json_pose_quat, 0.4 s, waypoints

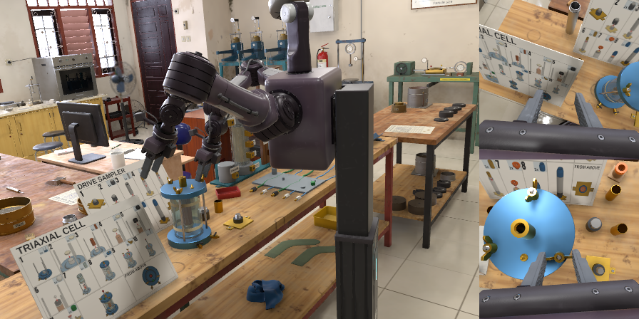R 471 -86 244, 40 -2 -92, -6 -100 0, 40. L 456 247 376, 50 0 -86, 0 -100 0, 50. Base. Camera -299 1284 759, 39 -88 -28, -92 -38 -8
{"right": {"position": [0.471, -0.086, 0.244], "rotation": [0.004, 0.978, -0.029, 0.206], "gripper": 0.040}, "left": {"position": [0.456, 0.247, 0.376], "rotation": [0.000, -0.966, -0.002, -0.260], "gripper": 0.050}, "base": [0.000, 0.000, 0.000]}

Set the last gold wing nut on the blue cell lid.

{"right": {"position": [0.472, -0.085, 0.244], "rotation": [0.008, 0.978, -0.046, 0.206], "gripper": 0.054}, "left": {"position": [0.457, 0.248, 0.376]}}
